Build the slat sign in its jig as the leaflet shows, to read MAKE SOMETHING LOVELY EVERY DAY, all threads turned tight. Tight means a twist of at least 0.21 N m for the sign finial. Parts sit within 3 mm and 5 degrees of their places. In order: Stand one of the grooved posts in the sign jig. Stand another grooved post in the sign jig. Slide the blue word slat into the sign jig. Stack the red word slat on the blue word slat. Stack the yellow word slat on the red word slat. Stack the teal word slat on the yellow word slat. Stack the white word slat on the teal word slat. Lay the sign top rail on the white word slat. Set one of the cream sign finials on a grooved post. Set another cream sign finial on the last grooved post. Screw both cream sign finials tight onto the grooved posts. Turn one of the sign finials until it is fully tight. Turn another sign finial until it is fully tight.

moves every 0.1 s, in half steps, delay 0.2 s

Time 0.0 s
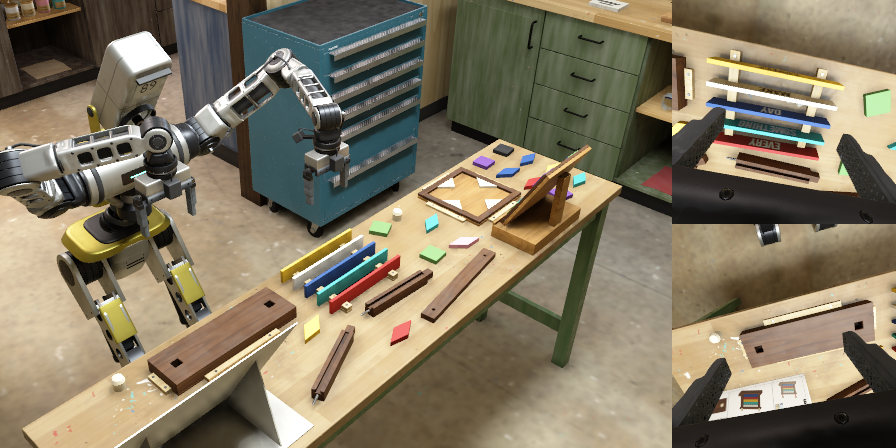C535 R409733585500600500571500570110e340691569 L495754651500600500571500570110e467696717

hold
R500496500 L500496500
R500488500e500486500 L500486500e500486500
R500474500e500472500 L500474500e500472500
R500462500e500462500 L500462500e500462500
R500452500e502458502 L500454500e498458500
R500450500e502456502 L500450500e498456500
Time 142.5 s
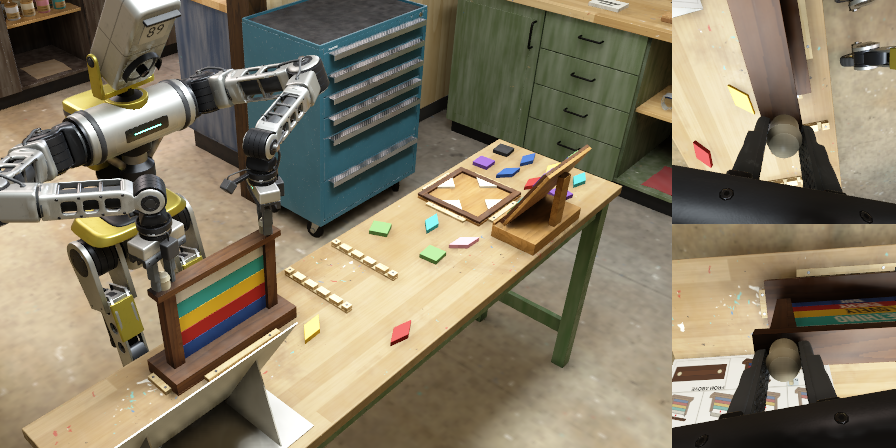C535 R411745547500600500564500577029e341686534 L460745597500600500474500597030e484680665

R500500500500614500500e500490502 L500500500500614500500e502510498
R502500500500614500500 L502500500502614500500
R500500500500614500500 L502500500500614500500
R500500500500616500500e498490504 L500500500500614500500e502512498
R500500500500616498500 L500500500500616498500
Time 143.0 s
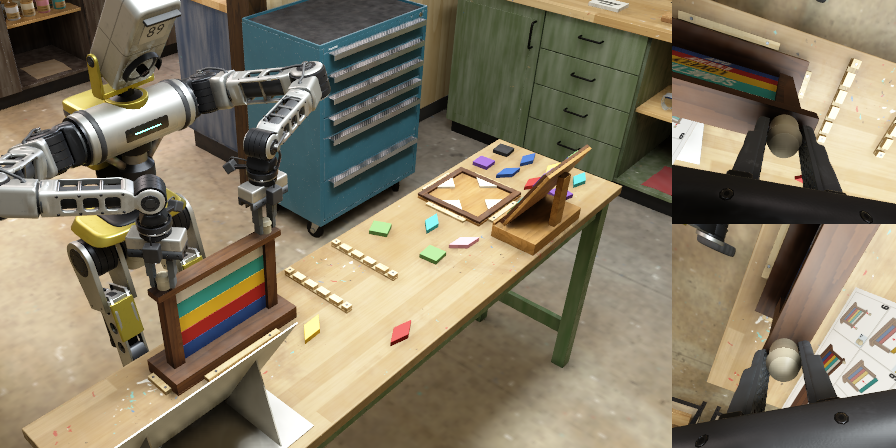C535 R411745547500600500596500470029e341684535 L460745597500600500579500561030e486685665

R500500500500614500500 L500500500500616498500
R502500498500614500500e502488502 L500500500500614500500e500506498
R502500498500614500500 L502500500500614500500
R500500500500614500500 L500502500500614500500
R500500500498616500500e500488504 L500502500500614500500
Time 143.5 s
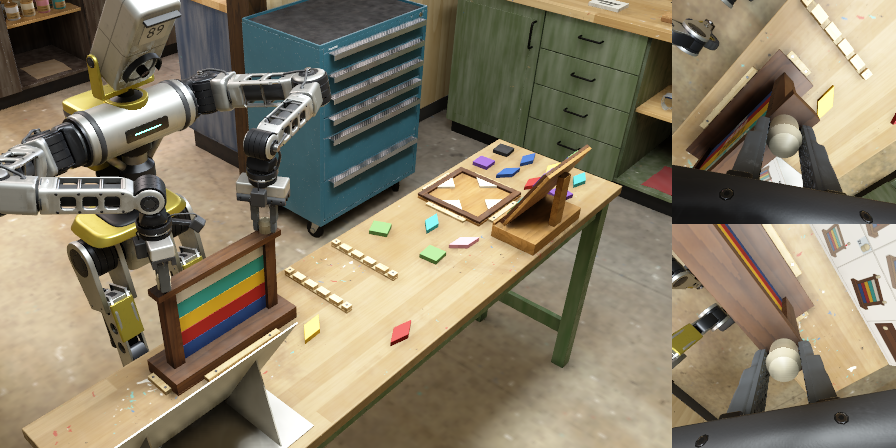C535 R411745547500600500530500405029e341681536 L460745597500600500595500470030e486687665

R500500500500616500500 L500502500500616500500e500506498
R500500500500614500500 L500502500500616500500
R500500500500614500500 L500502500500614500500
R500500500500614500500e504484504 L500502500500614500500e500506502
R500500500500614500500 L500502500500614500500
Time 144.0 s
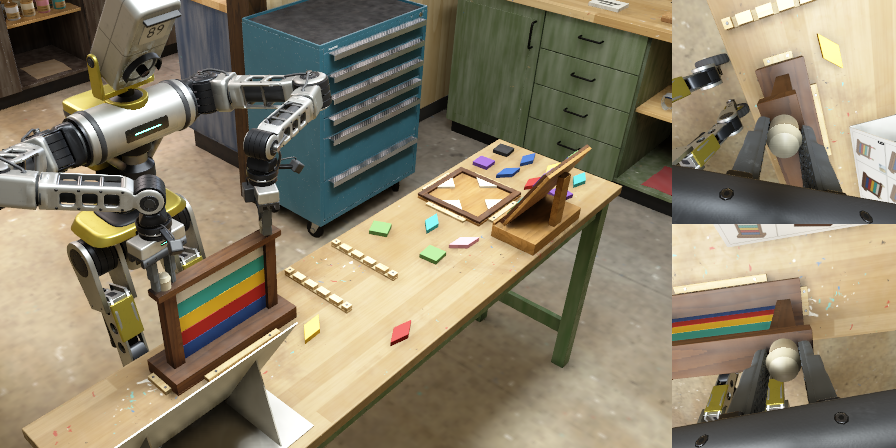C535 R411745547500600500423500436029e341678537 L460745597500600500508500400030e486691665

R500500500500616500500 L500502500500616500500
R502500500500616500500 L500502500500616500500
R502500498500614500500e503484506 L502502500500614500500e500504500
R500500498500610500500 L502502500500610500500
R500500500500586498500 L500500500500586500500
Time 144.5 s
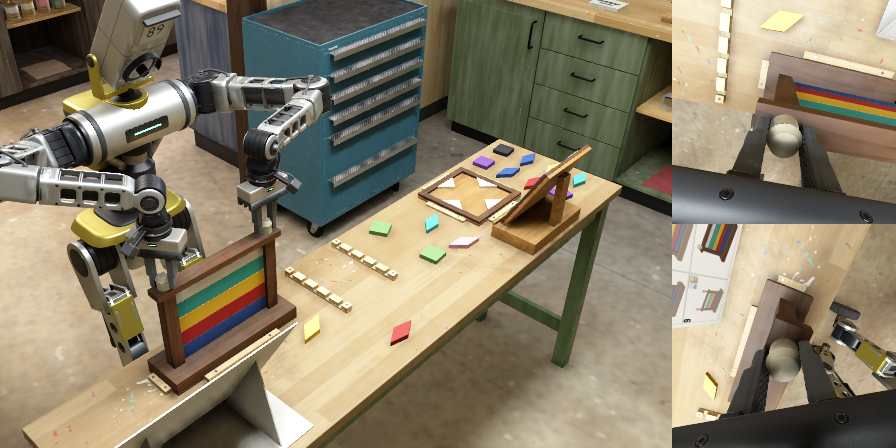C535 R411745547500600500404500527029e342675537 L460745597500600500423500436030e487693664

R500500500500558498500 L500500500500558500500
R500500500500530500500 L500500500500530500500
hold
hold
R500500500500500500514 L500500500500500500514
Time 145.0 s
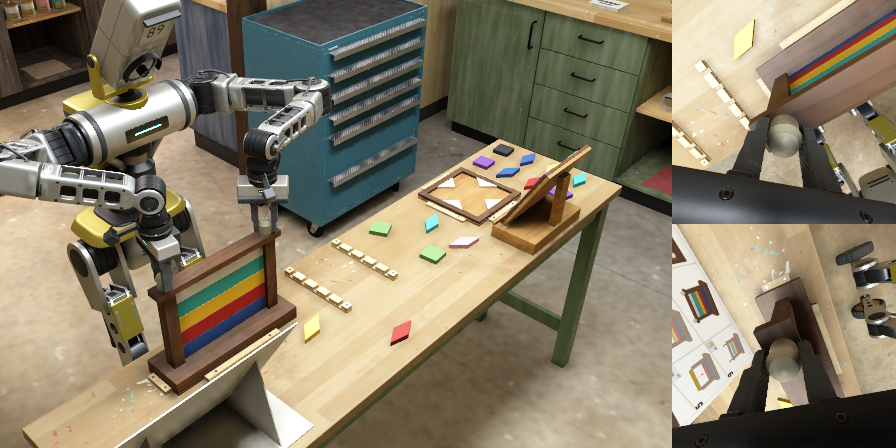C535 R411745547500600500442500582029e342673539 L460745597500600500400500499030e487694664

hold
hold
hold
R500500500500492500500 L500500500500492500500
R500500500500452500500e500502500 L500500500500452500500e500492500
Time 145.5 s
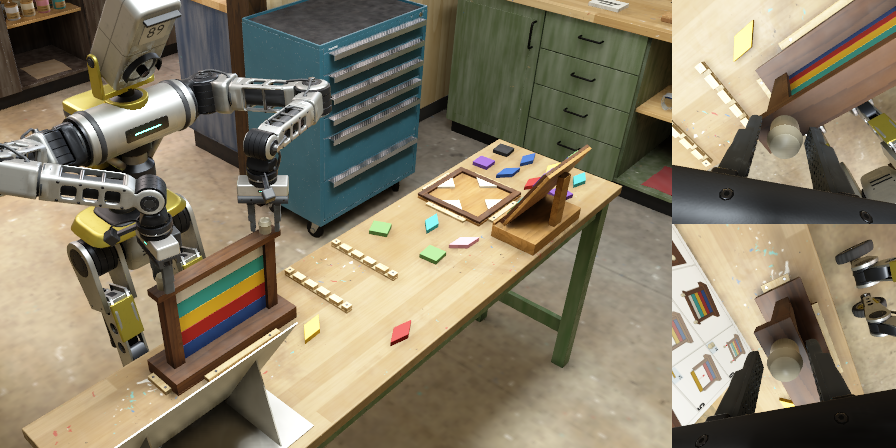C535 R412745547500600500443500582043e342673539 L460745598500600500400500500044e487694664

R500500500500408500500 L500500500500408500500
R500500500500390500500 L500500500500390500500
R500500498500386500500 L500502500500386500500e500490502
R500500498498386500500 L500500500500386500500
R500500500498386500500e496510496 L500498500500386500500
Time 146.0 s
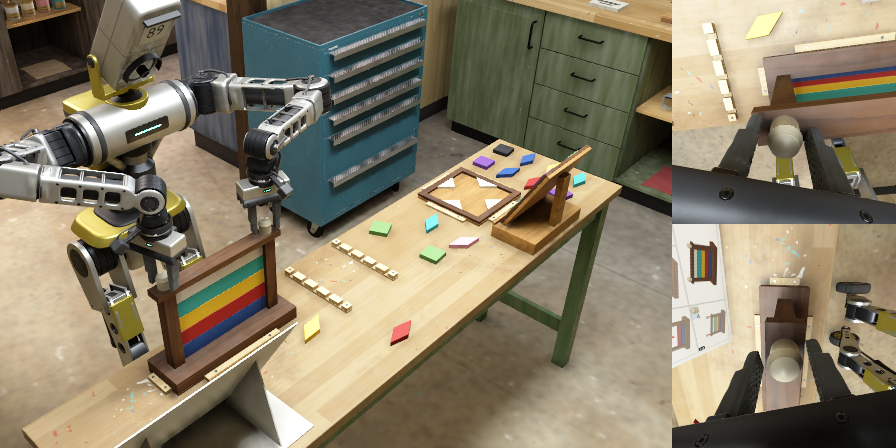C535 R412745547500600500408500539043e342675538 L460745598500600500415500447044e487693665

R500502502500384500500 L500500500500386500500
R500500500500384500500 L500500500500384500500
R500500500500386500500e496508498 L500500500500384500500e498488500
R500500500500386500500 L500500500500386500500
R500500500500386500500 L500500500500386500500
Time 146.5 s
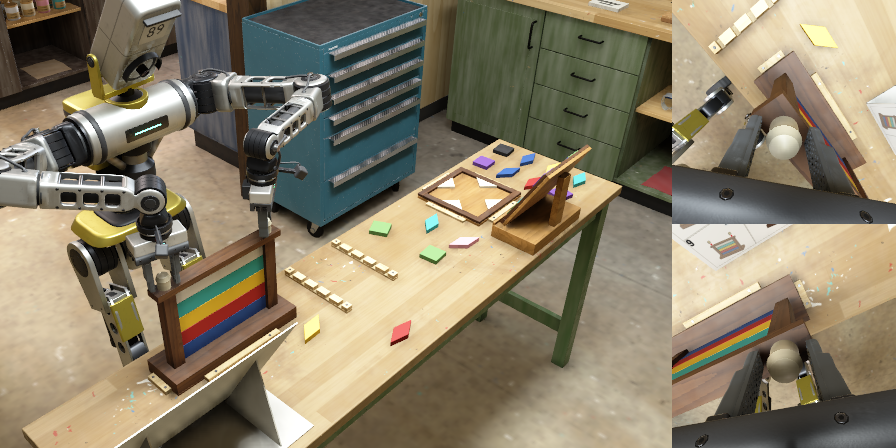C535 R412745547500600500422500437043e341679536 L460745598500600500506500400044e487691665

R500500500500386500500 L500500500502386500500e498488500
R500500500500386500500 L500500498500386500500
R500500500500386500500e500506498 L500500498500386500500
R500500500500386500500 L500500500500386500500
R500500500500386500500 L500500500500386500500e498486502
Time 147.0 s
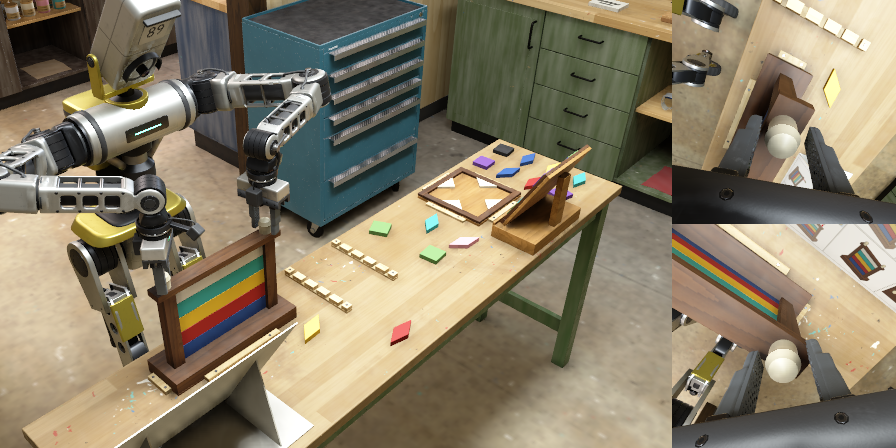C535 R412745547500600500517500402043e341681535 L460745597500600500591500458044e486688665

R500500500500386500500 L500500502500386500500
R500500500500384500500 L500500500500384500500
R500500500500384500500e500504500 L500500500500384500500e496484500
R500502500500386500500 L500500500500386500500
R500500500500386500500 L500500500498386500500
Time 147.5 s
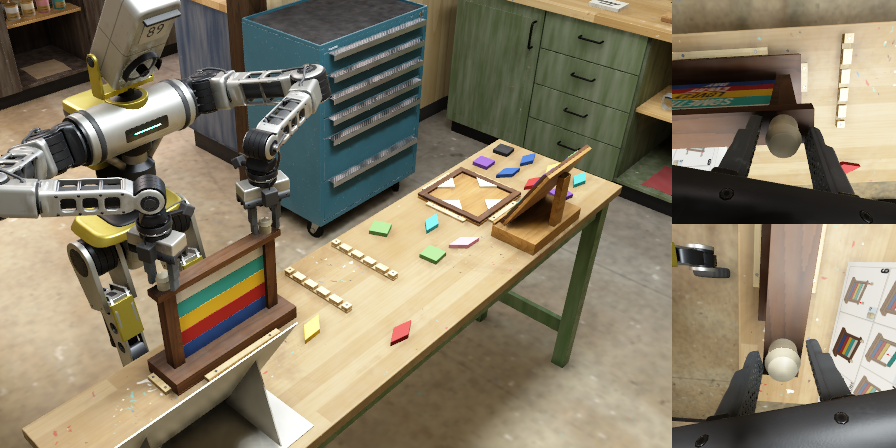C535 R412745547500600500595500468043e340684535 L460745597500600500580500559044e485685665

R500500500500386500500 L500500500498386500500e498486504
R500500500500386500500 L500500500500386500500
R500500500500390500500e502500500 L500500500500390500500
R500500500500414500500 L500500500500414500500
R500500500498442500477 L500500500500444500477
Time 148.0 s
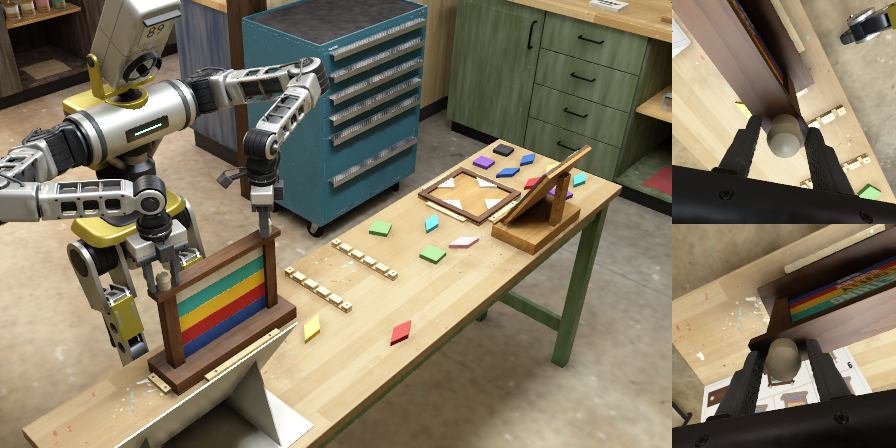C535 R412745547500600500573500568043e340686534 L460745597500600500487500599044e484681665

R500500500498470500500 L500500500500472500500
L500500500500490500500
hold
hold
hold
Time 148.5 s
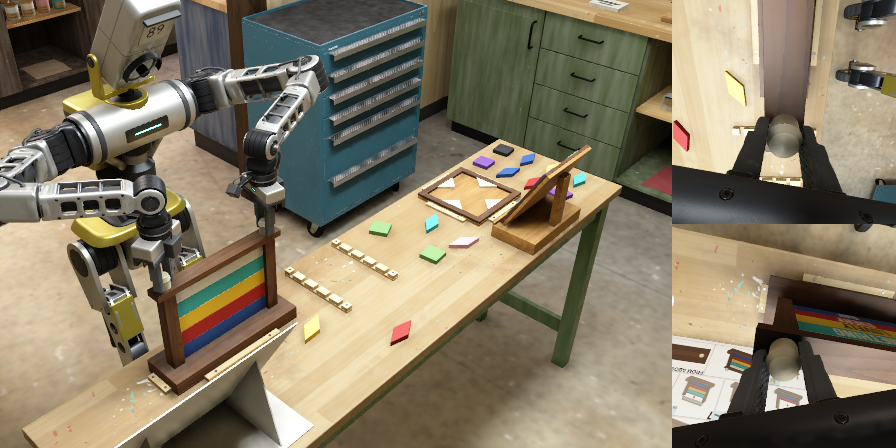C535 R412745547500600500534500594029e341686534 L460745598500600500443500582030e484680665

R500500500500550500500 L500500500500550500500e500500500
R500500500500598500500 L500500500500598500500
R500500500500614500500 L500500500500614502500
R500500500502616500500e500490502 L500500500500616502500e504514500
R500500500502616500500 L500500500500616500500
R500500500500616500500 L500500500500616500500
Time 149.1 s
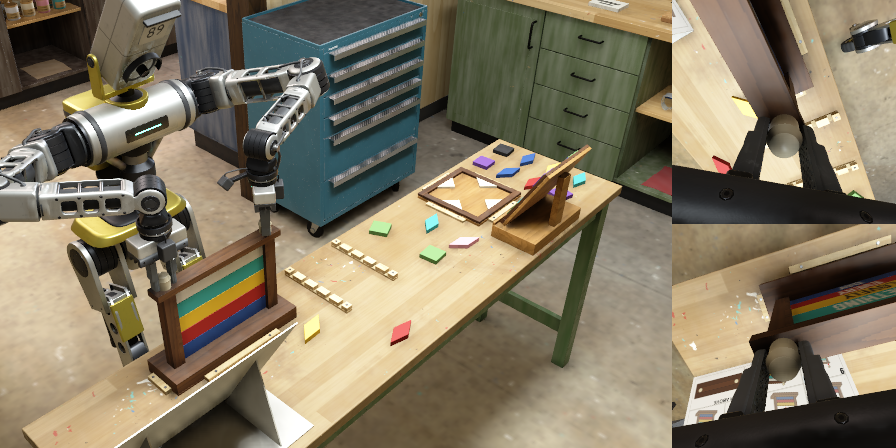C535 R412745547500600500579500561029e341686534 L460745597500600500496500600030e485682665

R500500500500616500500 L500500500500616500500
R500500500500616500500e500488502 L500500500500616500500e500508498
R500500500500618500500 L500500500500616498500
R500500500500618500500 L500500500500618498500
R502500500500616500500e500490502 L502500500500618500500
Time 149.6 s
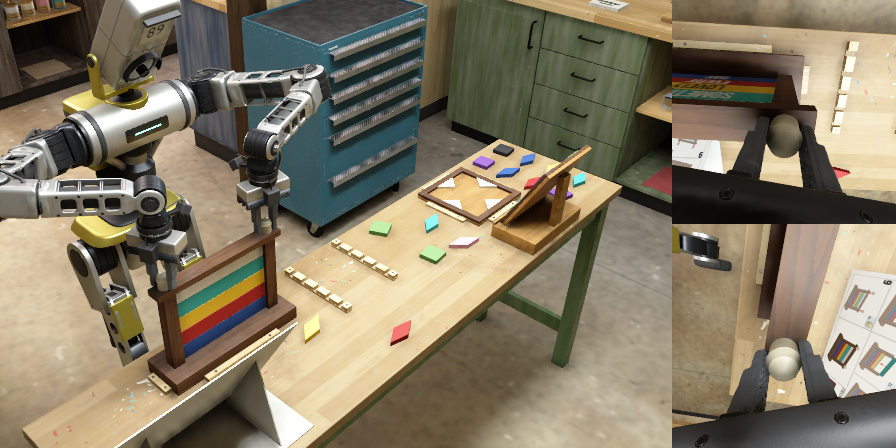C535 R411745547500600500591500458029e341683535 L460745597500600500587501550030e485685665

R502500500500616500500 L502500500500616500500
R500500500500616500500 L500500502500616498500e500504498
R500500500500616500500 L500500500500616498500
R500500500500616500500e500486504 L500500500500616500500
R500500500500616500500 L502500500500616500500
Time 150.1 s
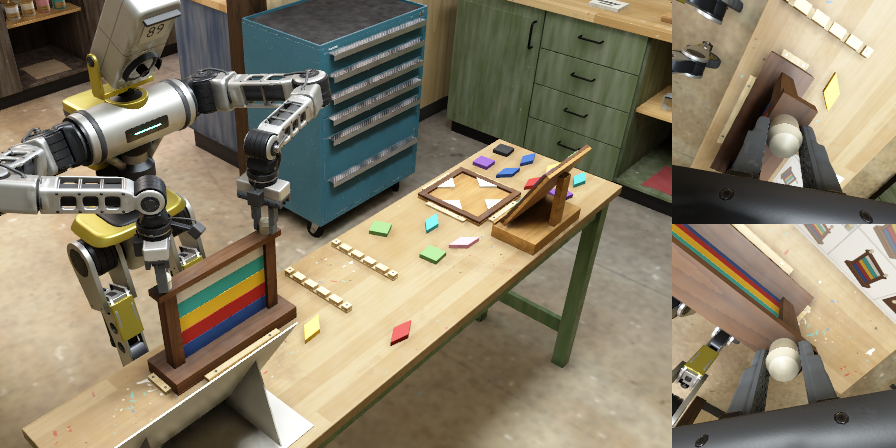C535 R412745547500600500505500400029e341681536 L460745597500600500584500446030e486689665

R500500500500616500500 L502500500500618500500e500508498
R500500500500612500500 L500500500500612500500
R500500500500588500500e502488504 L500500500500588500500
R500500500500564500500 L502500500500564500500
R500500500500556500500 L500500500498556500500
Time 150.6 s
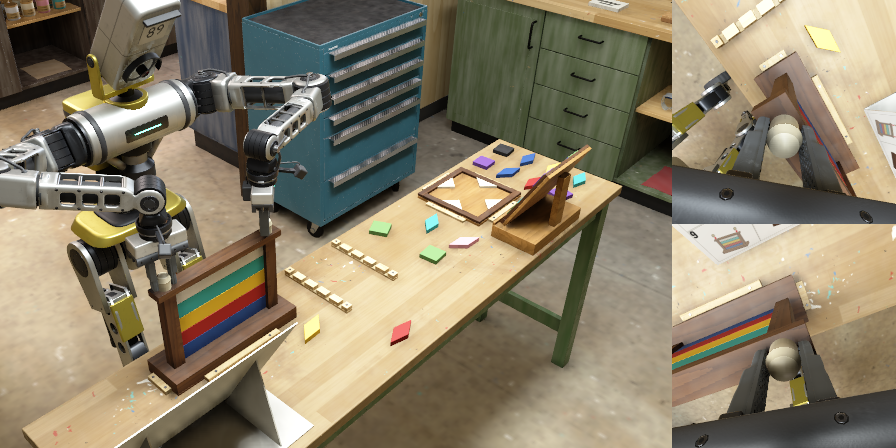C535 R411745547500600500415500448029e341678536 L460745597500600500493500400030e486691664

R500500500500558500500 L500500500498558500500e500500500
R500500500500562500500 L500500500500560500500
R500500500500562500500 L500500500500562500500
R500500500500562500500 L498500500500562500500
R500500500500562500500e504488504 L500500502500562500500
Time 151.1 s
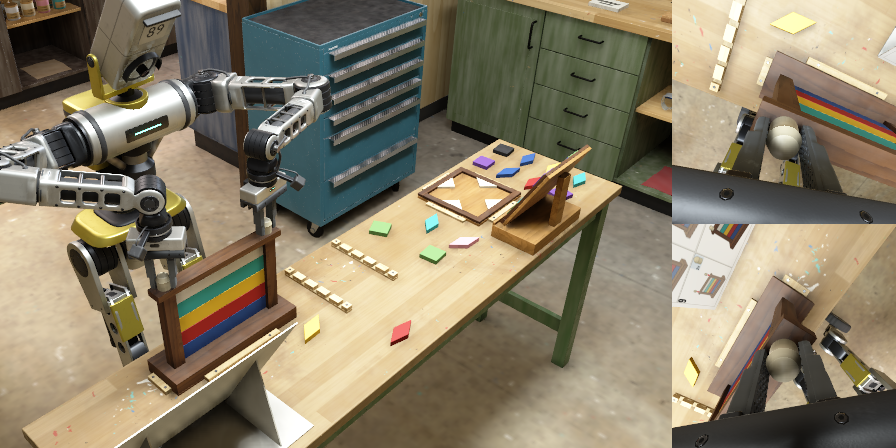C535 R411745547500600500400500502030e341676537 L460745597500600500441500419030e487692665

R500500500500560500500 L500500500500562500500
R500500500500562500500 L500500500500562500500
R502500500500562500500 L500500500500562500500e500500500
R500500500500558500500 L500500500500558500500
R500500498500546500500 L500500500500546500500
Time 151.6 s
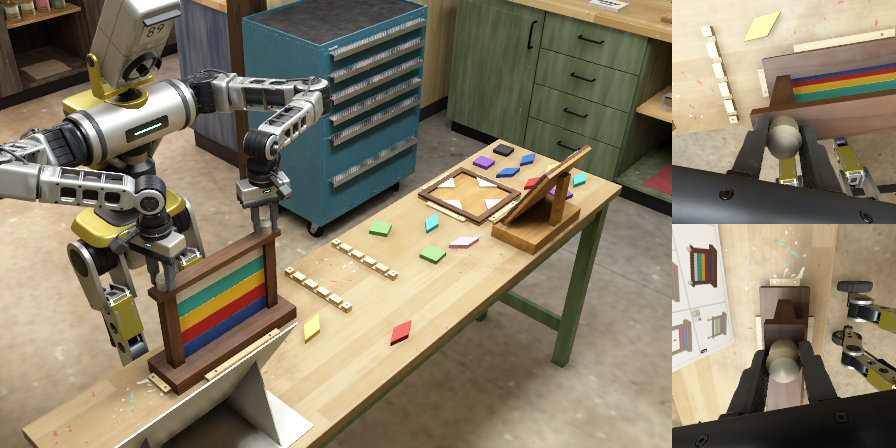C535 R411745547500600500417500555030e342674538 L460745597500600500407500464030e487694664

R500500500500532500500 L500500500500532500500
R500500500500518500500 L500500500500516500500
L500500500500506500500
hold
hold
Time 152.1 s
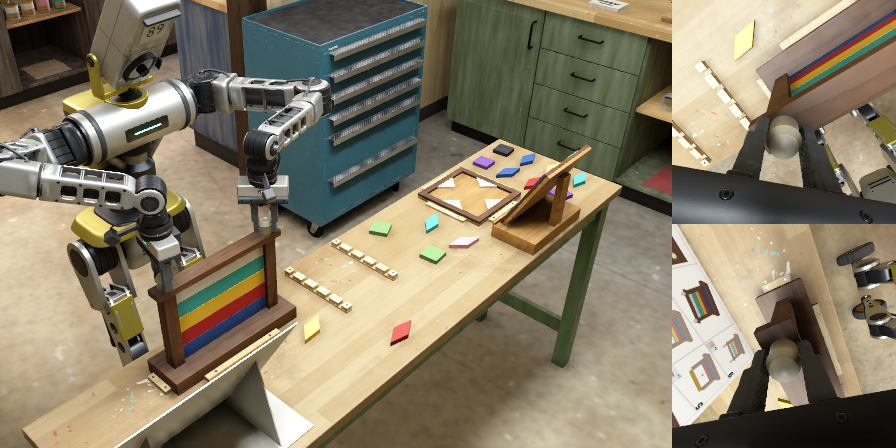C535 R411745547500600499442500581030e342673538 L460745597500600500400500499030e487694664

R500500500500500500521 L500500500500500500521
hold
hold
hold
hold
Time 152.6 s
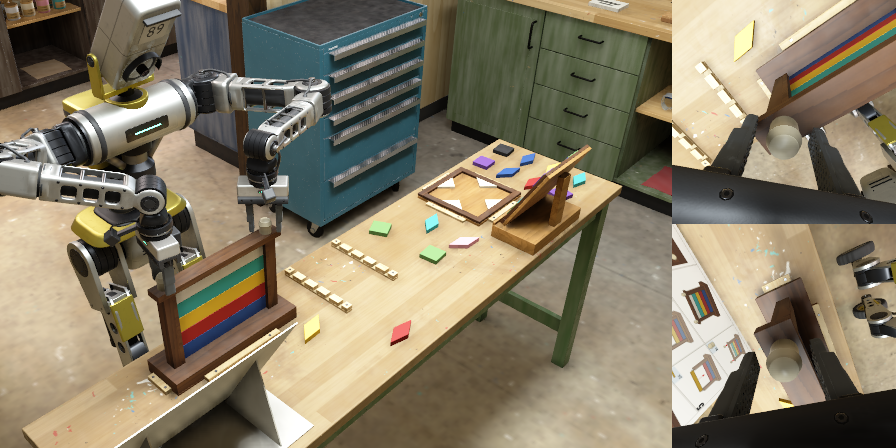C535 R411745547500600499442500581050e342673538 L460745597500600500400500499051e487694664

hold
L500500500500500500493
hold
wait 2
L500500500500480500500
L500500500500442500500e500492502
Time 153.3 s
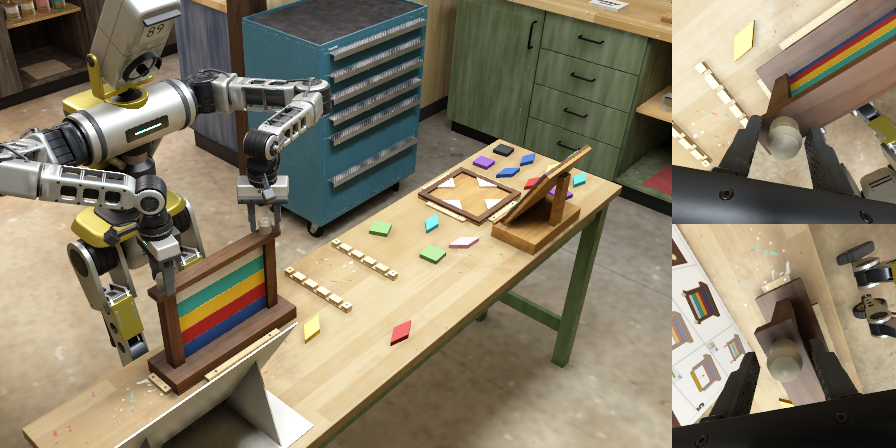C535 R411745547500600499442500581050e342673538 L460745597500600500400500499044e487694664

L500500500500414500500
L500500500500404500500
L500500500500404500500e500494502
L500500500500404500500
L500498500500416500500
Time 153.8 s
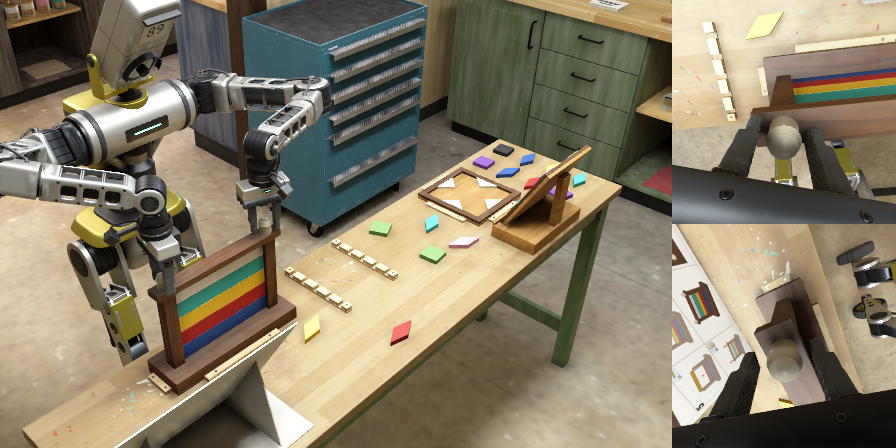C535 R411745547500600499442500581050e342673538 L460745597500600500415500447044e487693664

L500500500500440500500
L500500500500466500477e498494498
L500500500500486500500
hold
hold
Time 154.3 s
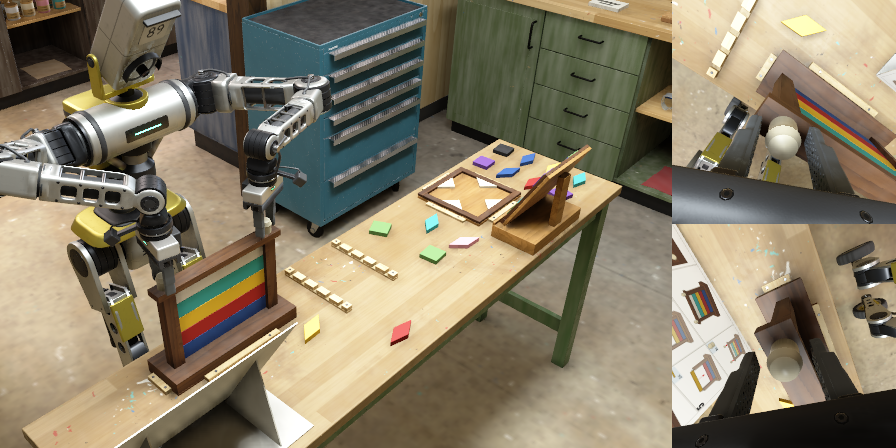C535 R412745547500600499442500581050e342673538 L460745597500600500465500406036e487692665

hold
hold
L500500500500524500500
L500500500500550500500
L500500500500562500500
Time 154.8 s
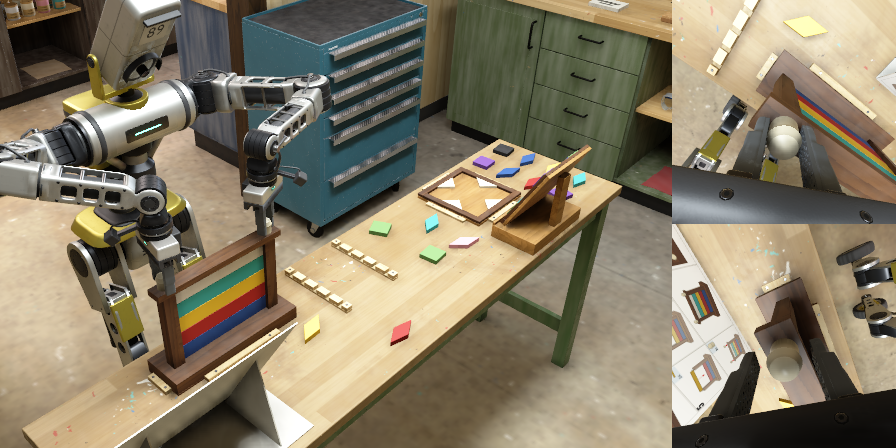C535 R412745547500600499442500581050e342673538 L460745597500600500464500407029e486692665

L500500500500562500500e500500500
L500500500500562500500
L500500500500562500500
L500500500500560500500
L500500502500562500500
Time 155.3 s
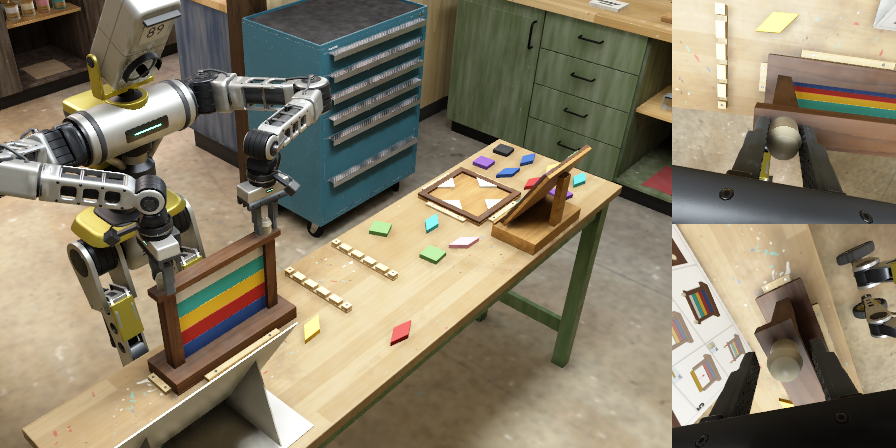C535 R411745547500600499442500581050e342673538 L460745597500600500420500439030e487692665

L500500502500562500500
L500500500500558500500e500498500
L502500500500546500500
L502500500500532500500
L502500500500516500500
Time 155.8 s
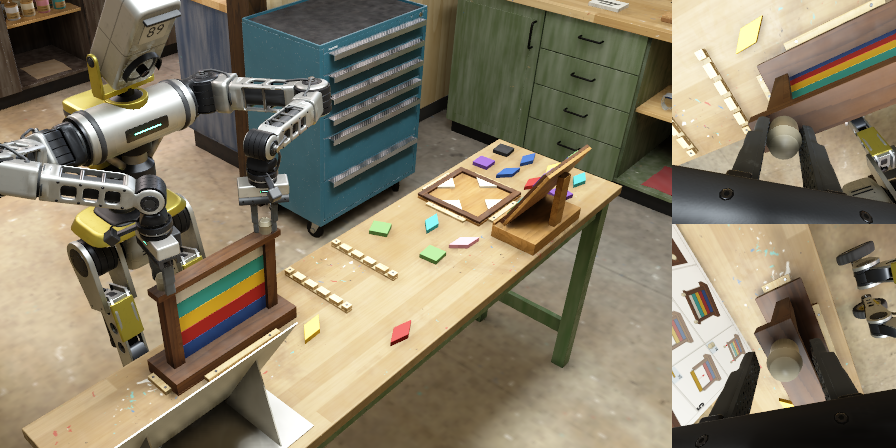C535 R411745547500600499442500581050e342673538 L460745597500600500401500489030e487694664

L500500500500506500500
hold
hold
L500500500500502500521
hold
hold
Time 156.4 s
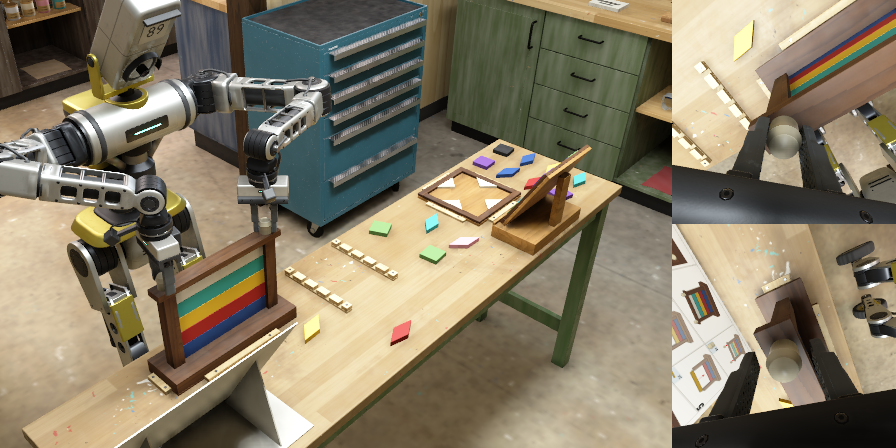C535 R411745547500600499442500581050e342673538 L460745597500600500400500499030e487694664

hold
hold
hold
L500500500500500500493
hold
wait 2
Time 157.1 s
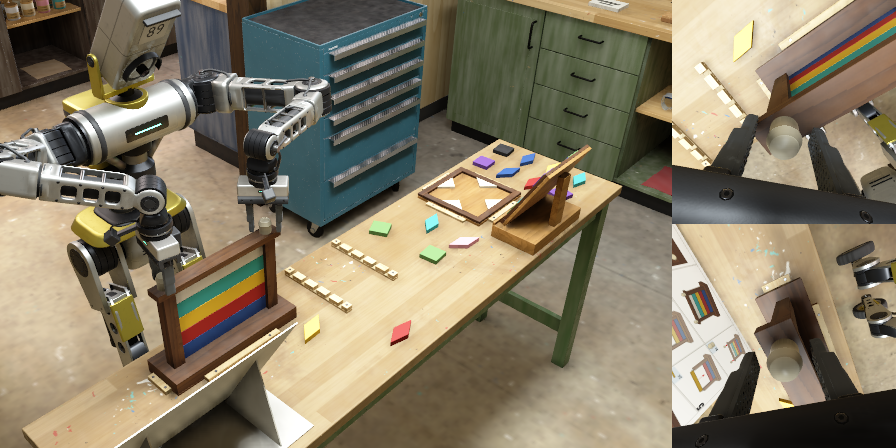C535 R411745547500600499442500581050e342673538 L460745597500600500400500500044e487694664

L500500500500478500500
L500500500500440500500
L500500500500414500500e500494502
L500500500500406500500
L500500500500404500500
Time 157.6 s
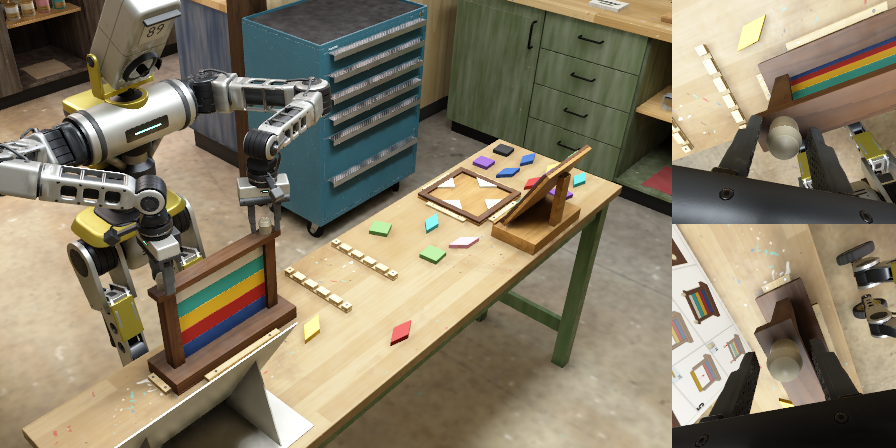C535 R411745547500600499442500581050e342673538 L460745597500600500404500471044e487694664

L500500500500404500500e498492498
L500500500500416500500
L500500500500440500500
L500500502500464500477
hold
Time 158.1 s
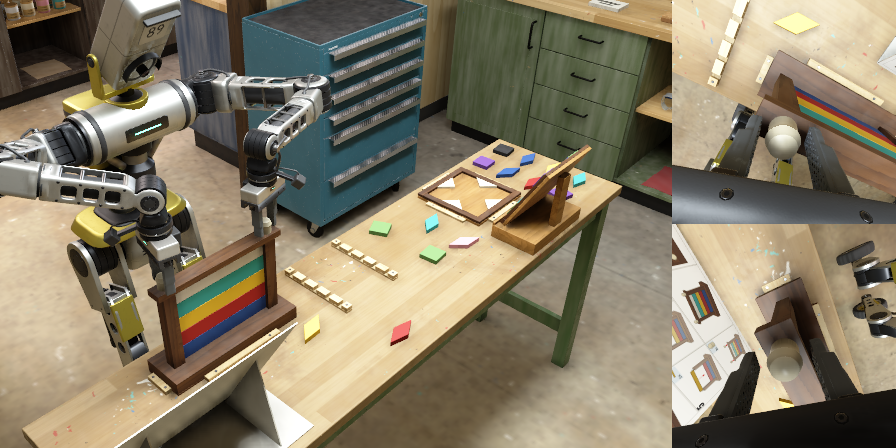C535 R411745547500600499442500581050e342673538 L460745597500600500456500410044e487692665

L500500500
hold
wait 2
L500500500500526500500
L500500500500550500500e498500496
L500500500500560500500
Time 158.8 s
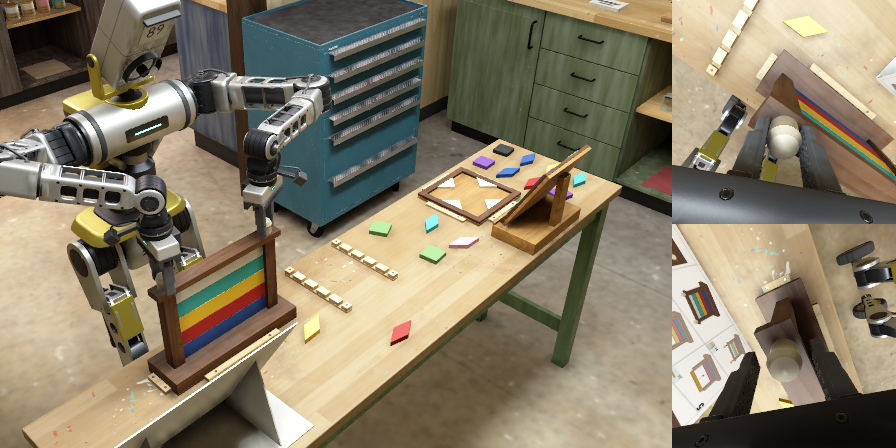C535 R411745547500600499442500581050e342673538 L460745598500600500464500407030e487692665

L500500500500562500500
L500500500500562500500
L500500500500562500500e500500500
L500500500500562500500
L500500500500562500500
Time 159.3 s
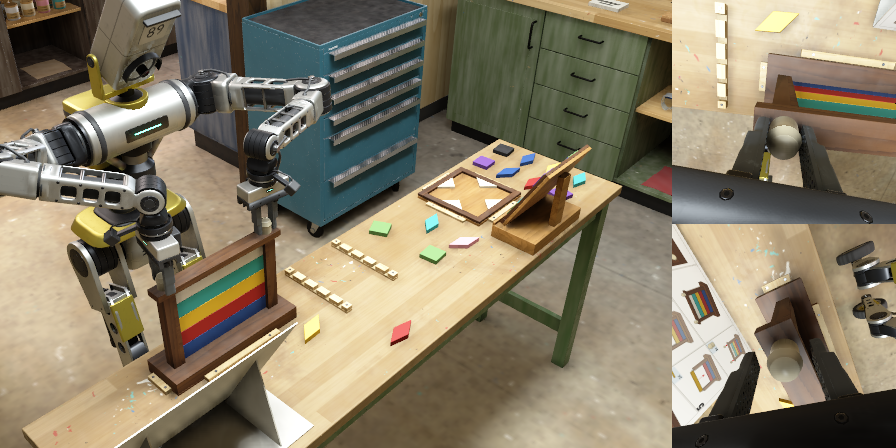C535 R411745547500600499442500581050e342673538 L460745597500600500421500439030e487693665

L500500500500562500500
L502500500500558500500
L502500500500546500500
L502500500500532498500e500494502
L500500502500516498500
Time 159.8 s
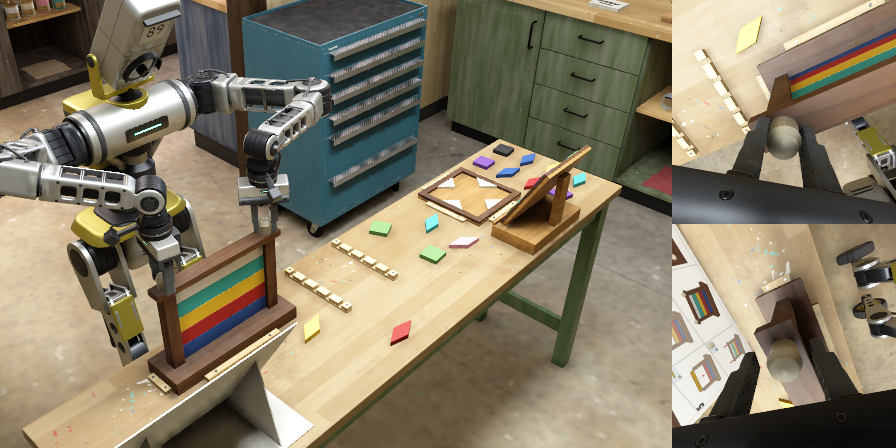C535 R411745547500600499442500581050e342673538 L460745597500600500401500489030e487694664

L500500502500506500500
hold
hold
L502500500500500500521
hold
hold
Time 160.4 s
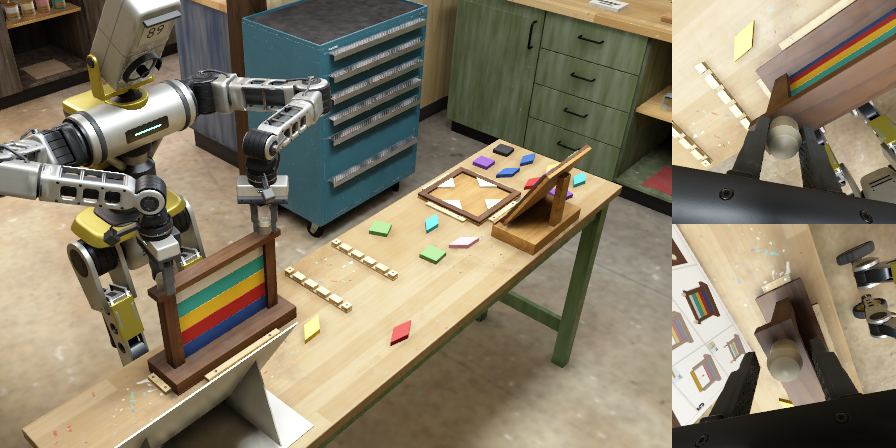C535 R411745547500600499442500581050e342673538 L460745597500600500400500499030e487693664

hold
hold
hold
L500500500500500500493
hold
hold
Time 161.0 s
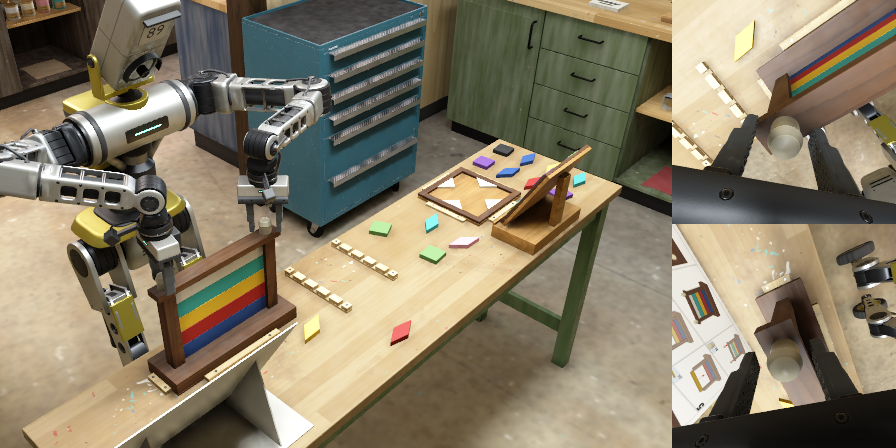C535 R411745547500600499442500581050e342673538 L460745597500600500400500499049e487693665

hold
L498500500500480500500
L498500500500440500500
L500500500500414500500
L500500500500406500500e500490502
L500500500500404500500
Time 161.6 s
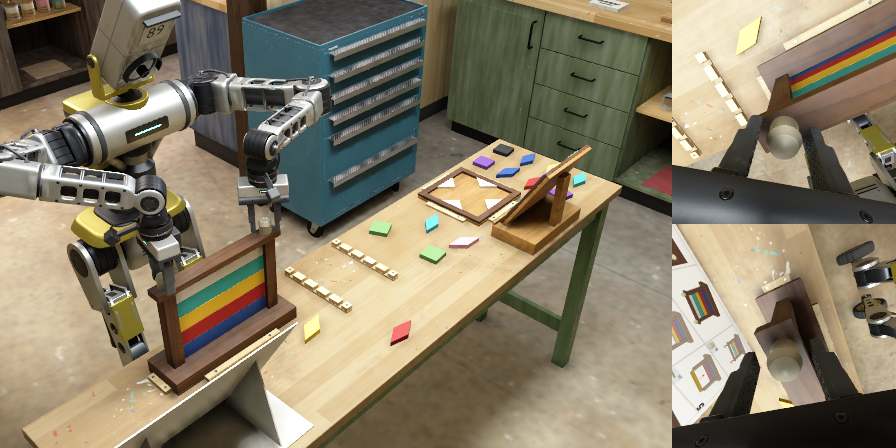C535 R411745547500600499442500581050e342673538 L460745597500600500402500479044e487693664

L500500500500404500500
L500500500500416500500
L500500500500440500500
L500500500500466500477
L500500500500486500500
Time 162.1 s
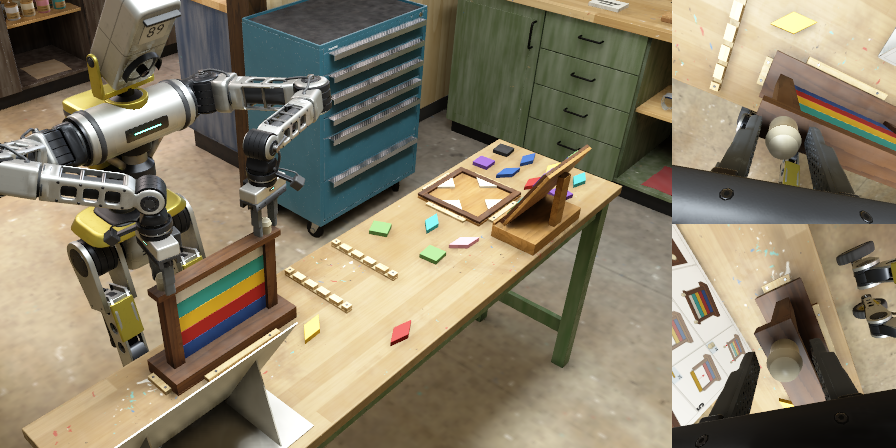C535 R411745547500600499442500581050e342673538 L460745597500600500452500412044e487692665

hold
hold
hold
hold
L500500500500524500500e500494502
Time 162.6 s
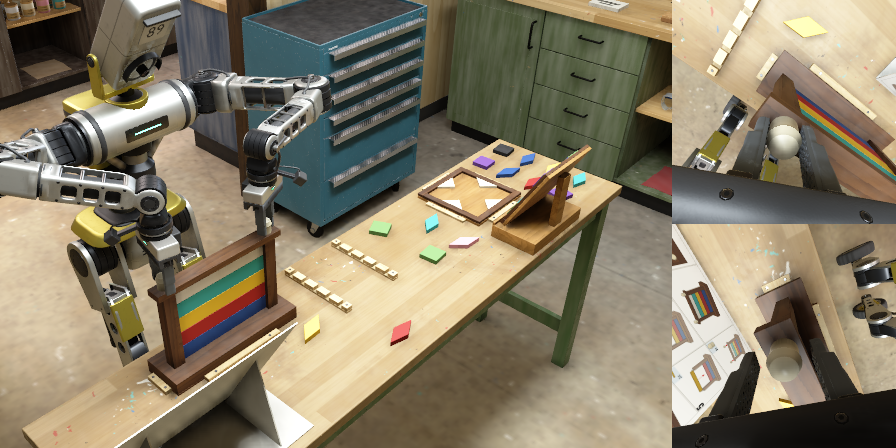C535 R411745547500600499442500581050e342673538 L460745597500600500466500406030e487692665

L500500500500550500500
L500500500500560500500
L500500500500562500500
L500500500500562500500
L500500500500562500500
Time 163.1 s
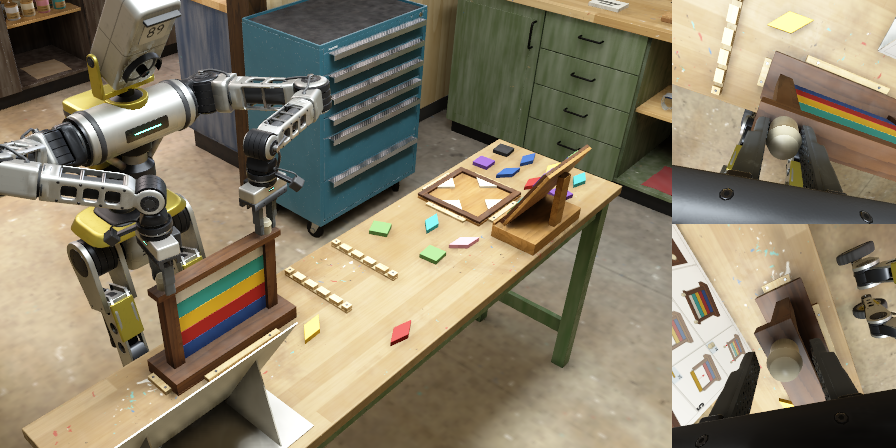C535 R411745547500600499442500581050e342673538 L460745597500600500437500423030e487692665

L500500500500562500500e500500500
L500500500500562500500
L500500500500562500500
L500500502500558500500
L502500500500546500500
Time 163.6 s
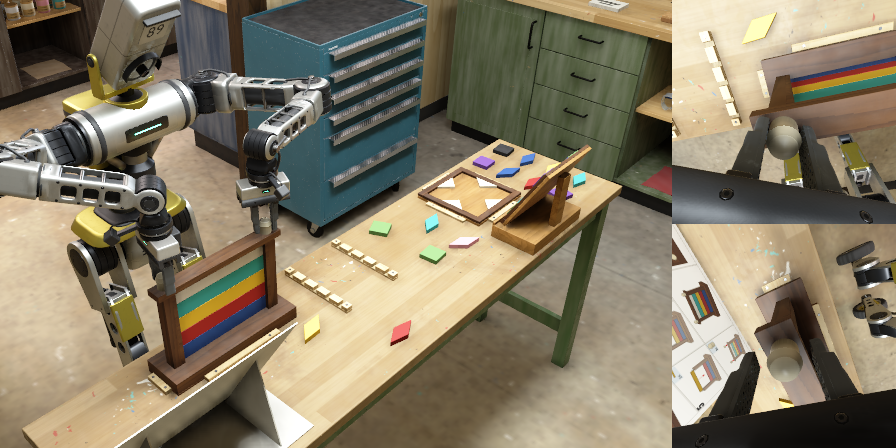C535 R411745547500600499442500581050e342673538 L460745597500600500405500469030e487693664

L502500500500532500500
L502500500500516500500
hold
hold
L500500502500502500521
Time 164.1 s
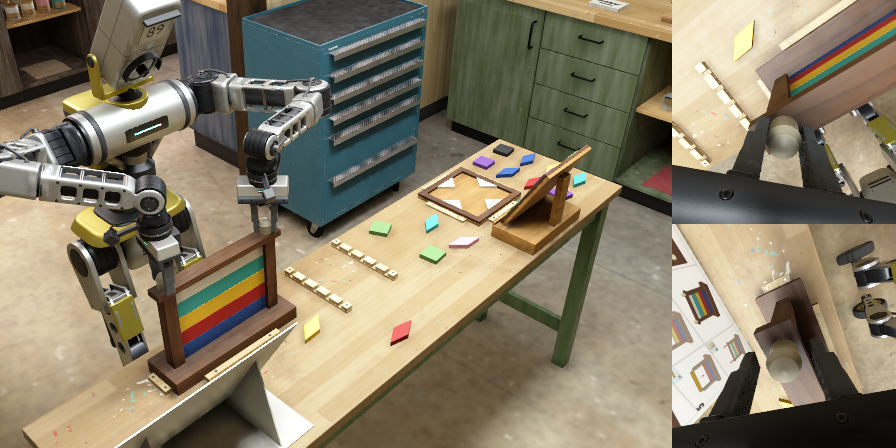C535 R411745547500600499442500581050e342673538 L460745597500600500400500499030e487694664

hold
hold
hold
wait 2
R500500500500466500500 L500500500500460500500e498492498
R500500500500432500500 L500500500500422500500
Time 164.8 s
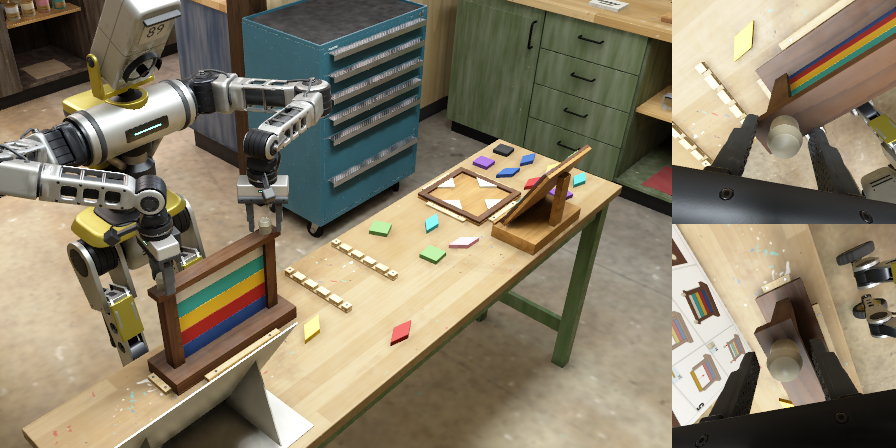C535 R411745547500600499442500581050e342673538 L460745598500600500400500500051e487694665

R500500500500418500500e498506498 L500500498500406500500
R500500500500420500500 L500500498500410500500
R500500500500438500500 L500500500500430500500
R500500500500458500460 L500500500500454500460e500492502
R500500500500478500460 L500500500500476500460
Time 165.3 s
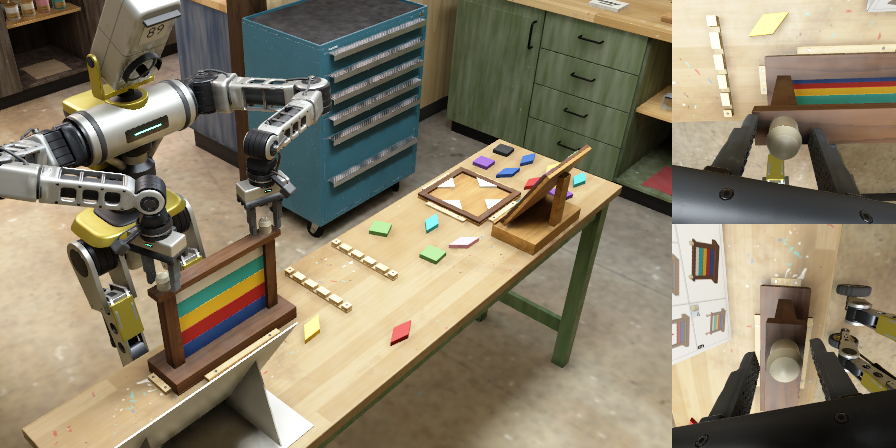C535 R411745547500600500408500539050e342675538 L460745597500600500419500441051e487693665

R500500500500494500460 L500500500500492500460
R500500500500500500470
R502500500500504500500 L500500500500504500500
R502500500500522500500 L500500500500522500500
R500500500500544500500 L500500500500544500500
